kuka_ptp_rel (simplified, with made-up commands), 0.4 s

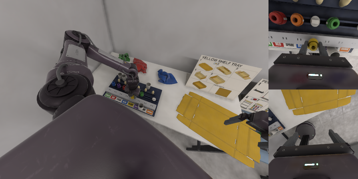R joints -45 134 48 113 -72 24 150, 452 -239 1140, 0 0 -100, 0 -100 0, 110. L joints 83 67 -120 111 -56 -15 151, 355 311 878, 0 0 -100, 35 -94 0, 37. Torso joints 846. Base. Head 44 57. Camera 106 49 1543, 39 38 -84, 69 -72 0

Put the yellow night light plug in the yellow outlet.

R: PTP_REL {A1 -0.03, A2 0.03, A3 -0.01, A4 -0.05, A5 0.01, A6 0.01, A7 -0.02}
L: PTP_REL {A1 -0.57, A2 -0.39, A3 -0.08, A4 -0.53, A5 0.61, A6 -0.12, A7 -0.20}
L: GRIP(27.8)
